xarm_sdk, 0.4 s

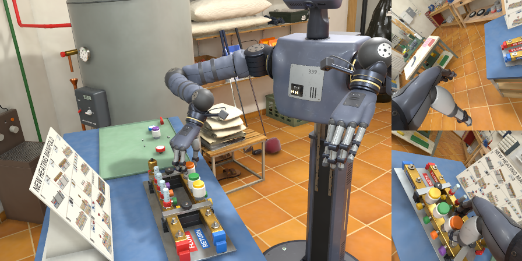R 514 -185 123, 0 0 -100, 100 2 0, 31, tips 15 23 124, 24 69 126, 6 69 125, -10 43 56, -22 42 51. L 500 300 307, 0 0 -100, -100 0 0, 96, tips 15 12 123, 21 -106 124, 4 -106 125, -13 -107 122, -28 -104 102. Base. Camera 1231 609 682, -64 -67 -38, -70 71 -8
right.set_servo_cartesian([514.0, -185.1, 123.2, 179.9, -0.3, 91.0])
right.set_gripper_position(278)
right.move_thumb(15.3, 22.8, 124.3)
right.move_index(24.2, 69.1, 125.7)
right.move_middle(6.1, 69.3, 125.0)
right.move_ring(-10.0, 42.7, 55.8)
right.move_little(-22.0, 41.9, 50.6)
left.set_servo_cartesian([500.3, 300.2, 306.8, 180.0, 0.0, -90.0])
left.set_gripper_position(850)
left.move_thumb(15.1, 12.0, 123.1)
left.move_index(21.1, -105.7, 124.2)
left.move_middle(4.0, -106.2, 125.3)
left.move_ring(-12.5, -106.9, 121.5)
left.move_little(-28.1, -104.4, 102.2)
base.move(0.0, 0.0, 0.0)

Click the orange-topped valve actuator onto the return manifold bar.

right.set_servo_cartesian([513.0, -185.0, 113.8, 179.3, -1.8, 91.0])
right.set_gripper_position(150)
right.move_thumb(17.0, 40.7, 120.2)
right.move_index(22.8, 59.5, 123.6)
right.move_middle(6.0, 61.6, 122.3)
right.move_ring(-10.1, 43.0, 55.7)
right.move_little(-21.6, 41.9, 50.5)
left.set_servo_cartesian([500.1, 299.9, 307.0, 180.0, 0.0, -90.0])
base.move(0.1, 0.0, 0.0)
